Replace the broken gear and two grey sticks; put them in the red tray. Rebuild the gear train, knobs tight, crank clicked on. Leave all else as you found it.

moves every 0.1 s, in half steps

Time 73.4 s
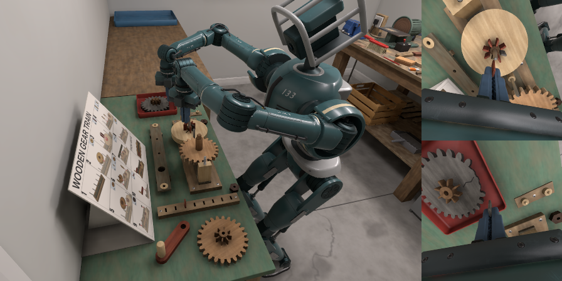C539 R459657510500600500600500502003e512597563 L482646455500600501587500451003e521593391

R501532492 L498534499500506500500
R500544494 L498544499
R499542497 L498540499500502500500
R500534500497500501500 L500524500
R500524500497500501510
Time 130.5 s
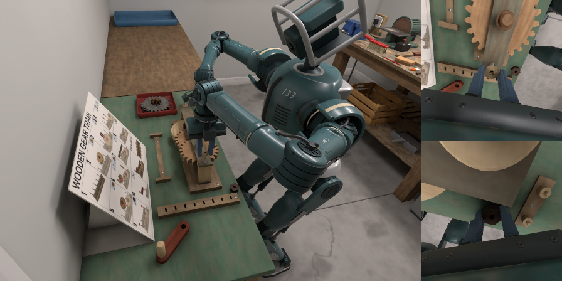C539 R497674495501600500428501569029e515607567 L503639400500600500596500526025e548590341

hold
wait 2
L500502500
L500504500501502498500
L501508498
L500510500
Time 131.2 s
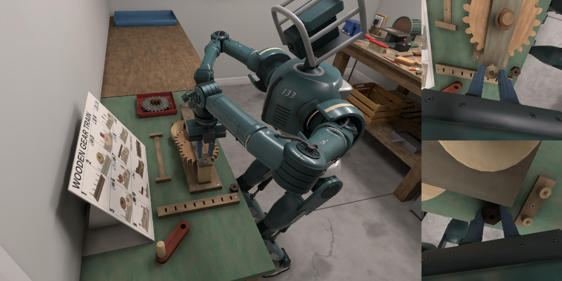C539 R497674495501600500428501569029e515607567 L503640400500600501597499526025e548591341

L500510500
L500510500
hold
hold
hold
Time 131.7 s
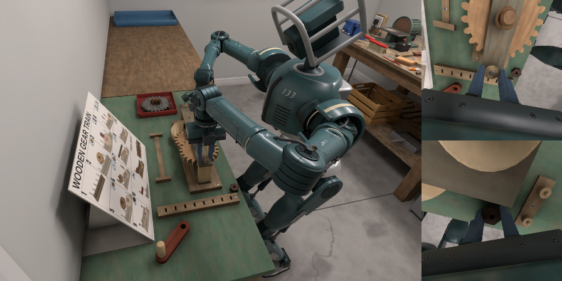C539 R497674495501600500428501569029e515607567 L503642400500600501597499526025e548592340

L500508500499500502500
L500518500
L500522500
L500518500
L500512500
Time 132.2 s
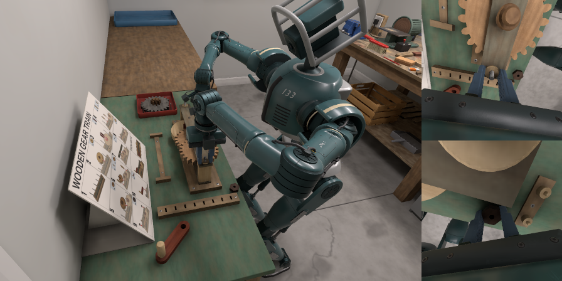C539 R497674495501600500428501569029e515607567 L503646400500600500597500526025e548594340

hold
hold
hold
L500500500500498500517
hold
L500500500500500500500
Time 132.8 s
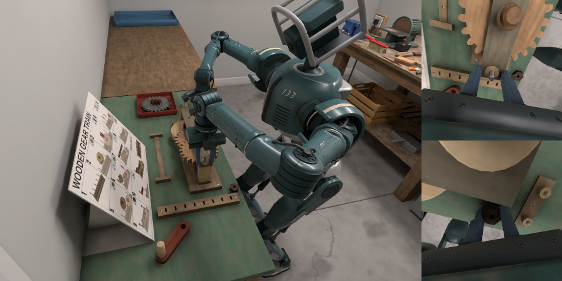C539 R497674495501600500428501569029e515607567 L503646400500600500596500526040e548594340

hold
hold
hold
R498488499 L500488500
R496464499500498500500 L500464500
R489438494500496500500 L509450499500506500503
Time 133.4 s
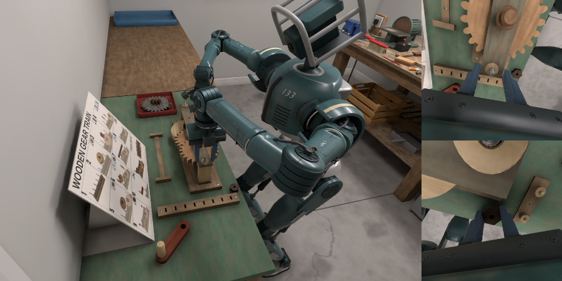C539 R497669495501600500427501569029e515606567 L503641400500600500597500526042e548593340

R481416489500494500500e493466489 L523452496500514500500
R471402481500492500500e486456480 L541472492500524500500
R464396476500490500500e480456472 L564502489500538500500
R459400472500490500500e477454464 L575538487500544500500
R452408468500488500500 L571568485500542500500
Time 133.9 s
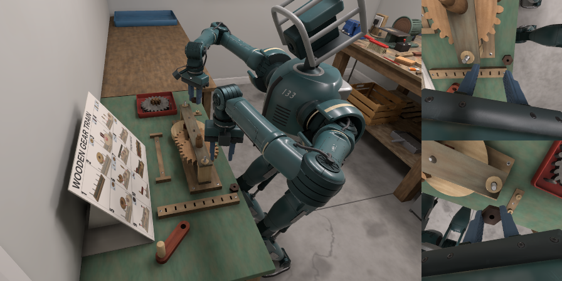C539 R488643489501600499422501563029e511596562 L517642397499600500600501497045e555593335

R450430467500486500500 L562586488500536500500e534538470
R455462471500488500500 L550594491500532500500e528540476
R467494480500492500500 L539582493501524498500
R481520489 L527562495501516498500
R491528497499498502500 L516536497500510500500
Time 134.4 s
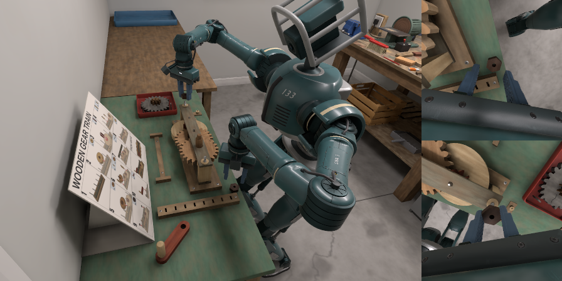C539 R479639483501600500417501556029e505591553 L528662395500600501597500474045e562603329

L508516501
R500504500 L502504501
hold
hold
hold
R499502502501500498500 L501522498
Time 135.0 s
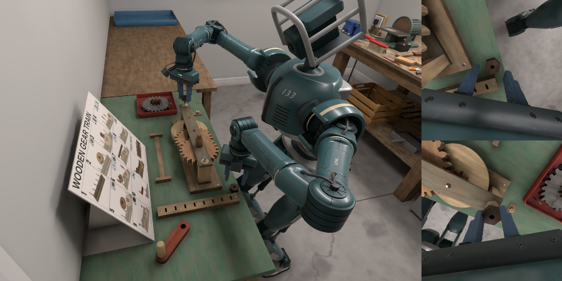C539 R479640483500600499417500556029e505592554 L529663396500600501596501473045e562604328

R499504502 L502544494498500499500
R498508499 L503550497
R500508500 L501538498
R500508500 L500522500
R500508500
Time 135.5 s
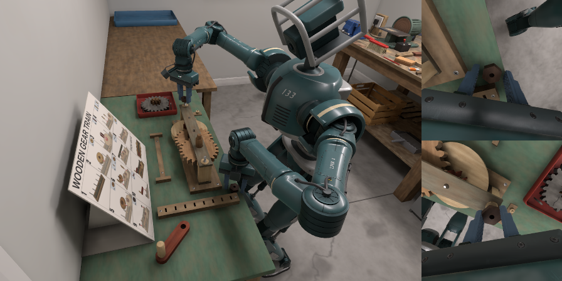C539 R479641483501600500417501556029e505593554 L529673395500600500596500473045e562609328

R500506500
hold
hold
L500500500500500500474
hold
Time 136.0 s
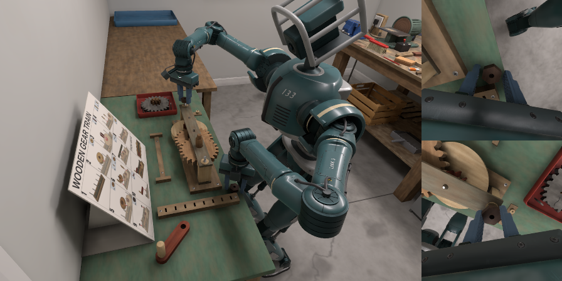C539 R479642483501600500417501556029e505593554 L529673395500600500596500473038e562609328

hold
hold
hold
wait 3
L497472501500492500500
L496444501500480500500
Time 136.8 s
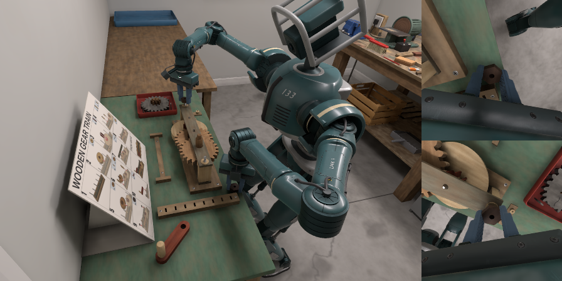C539 R479642483501600500417501556029e505593554 L529671395500600500597500475029e562608328

L489432502502454501500e500464506
L482438504500430500500e493462508
L476446506501412498500e488466510
L476454506500402500500e488470510
L475458504502400501500e491472512
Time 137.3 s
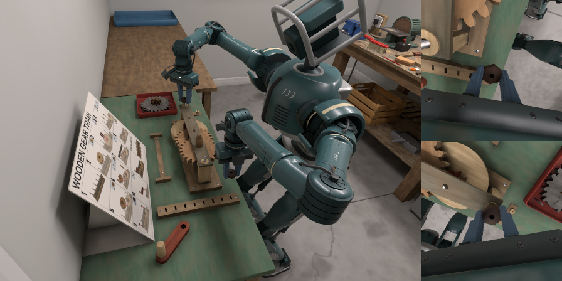C539 R479642483501600500417501556029e505593554 L524656396500600500592500538029e560599330

L475460504500400500500
L475462506500398500500
L476462506500398500500
L476466506500400500500e491470514
L475468504500400500500e492466516
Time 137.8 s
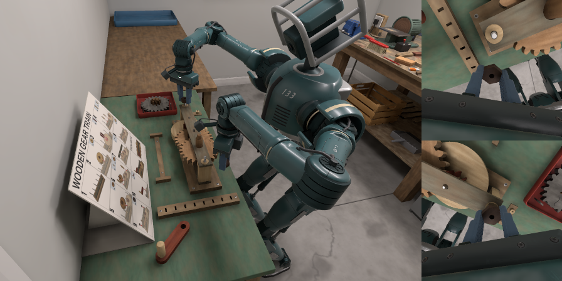C539 R479642483501600500417501556029e505593554 L518645397500600500526500597029e557592334

L475470504500400500500
L476470506500400500500
L476474506500398500500
L475476506499398502500
L475478504499400502500e496468518
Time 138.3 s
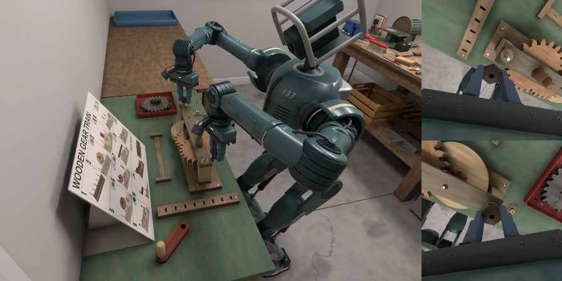C539 R479642483501600500417501556029e505593554 L511638399500600500439500579029e555585338

L477482504500400500500e495468519
L475484506500398500500e493472519
L475486506500400500500e493476519
L477494504500408500500e494480517
L482506504502420501500e495486513
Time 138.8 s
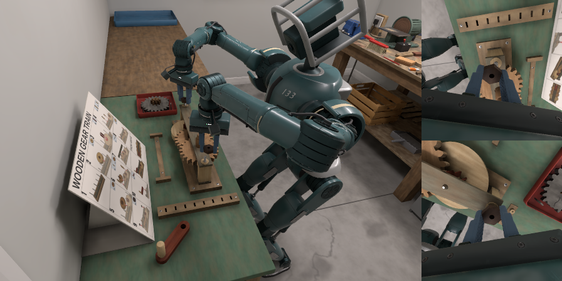C539 R479642483501600500417501556029e505593554 L505634400500600499400500503029e553578343

L489522502502444501500
L493530502500468500500
L497524501500486500500
hold
hold
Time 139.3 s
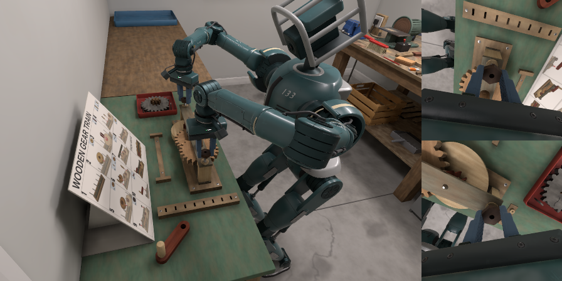C539 R479642483501600500417501556029e505593554 L503639400500600500404500474029e552578344

hold
hold
L501502498498500499500
L501504498
L500506500
L500508500
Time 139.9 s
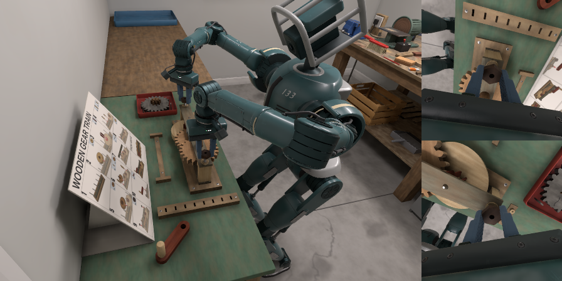C539 R479642483501600500417501556029e505593554 L503640400500600499404500474029e552578344

L500508500
hold
L500502500
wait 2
R500506500 L500506500
R500512500 L500512500
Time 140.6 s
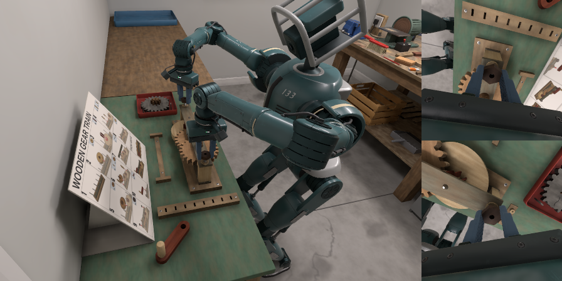C539 R479643483501600500417501556029e505593554 L503641400500600499403500474029e551579344

R500514500 L500516500
R500512500498506499500 L500514500500508500500
R499508502498546499500 L500508500500546500500
R497504501498590499500e504492501 L502502501501588498500
R497504501500614500500 L502502501501612498500
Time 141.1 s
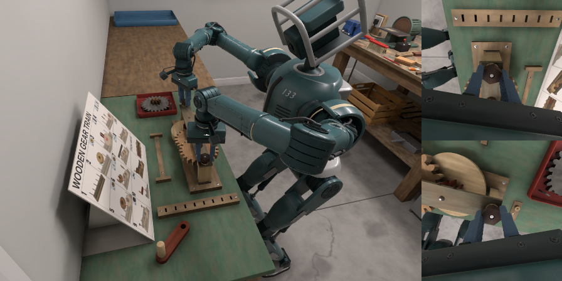C539 R479645483501600499439501579029e505593554 L503644400500600499400500505029e550582343

R498504499500618500500 L502502501501616498500
R498504499500620500500e505492504 L502502501499618497500
R498504499499620502500 L502504501498618499500
R498504499499620502500e506488502 L502504501498618499500
R498504499499620502500 L502504501499618497500
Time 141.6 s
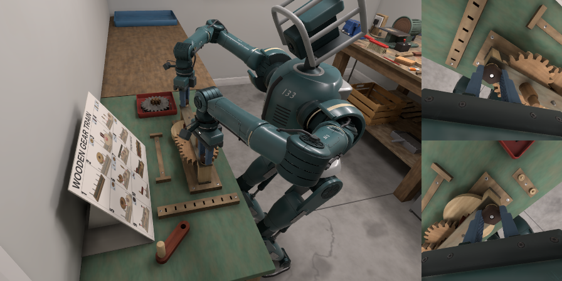C539 R479645483500600499539501592029e506591554 L503644400499600500454500589029e549587341

R498504499499620502500e504486499 L502504501499618497500e497514497
R498504499499620502500 L502504501498618499500
R498504499499618502500 L502504501498618499500
R498504499499618502500e503486497 L502504501498616499500
R498504499499620502500 L502504501498618499500
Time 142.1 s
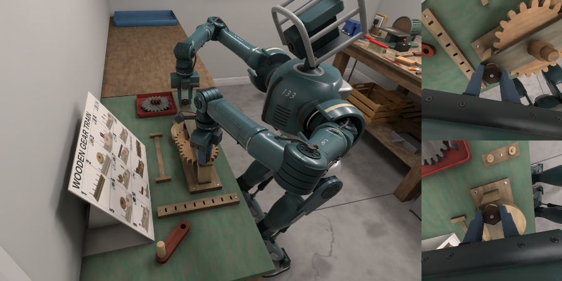C539 R479645483499600500599501510029e507588554 L503644400499600500554500584029e548592340

R498504499499620502500e505480493 L502504501498618499500
R496504499499620502500 L502504501498618499500
R496504499502618501500 L502504501498616499500
R498504499502618501500 L502504501498618499500e496510501
R498504499501620503500 L501504503500618500500
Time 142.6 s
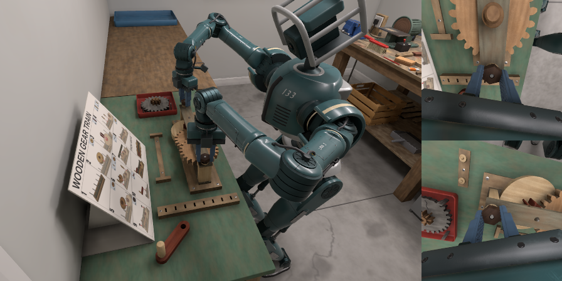C539 R479645483500600501557501418029e508584552 L503644400500600501600500495029e547596340

R498504499501620503500e505480493 L504504501500618500500
R498504499502620501500 L504504501500618500500
R498504499502620501500 L504504501500618500500
R497504501502618501500e505480491 L504504501500618500500
R497504501502618501500 L504504501500618500500
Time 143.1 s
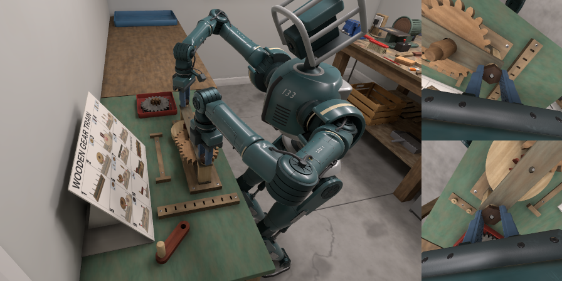C539 R479645483501600501456501410029e509579551 L503644400500600501545501411029e546600340

R497506501502620501500e502490494 L504504501500618500500e497508501
R497506501502620501500e499500497 L504504501500616500500
R498506499502616501500 L504504501500612500500
R498504499500594500500 L504504501500592500500
R498504499501566498500 L504504501500566500500
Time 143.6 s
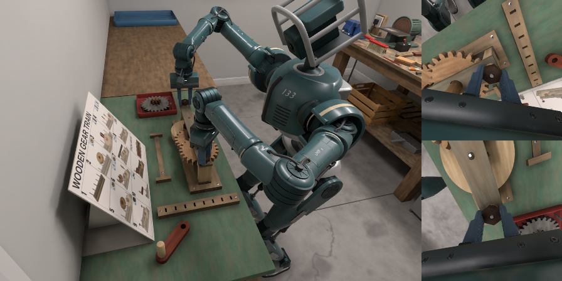C539 R479645483501600500401501489029e510577551 L503644400500600500451500413029e545602340

R500504500501536498500 L504504501500536500500
hold
L504504501500504500500
hold
R500504500500500500511 L504504501500502500511
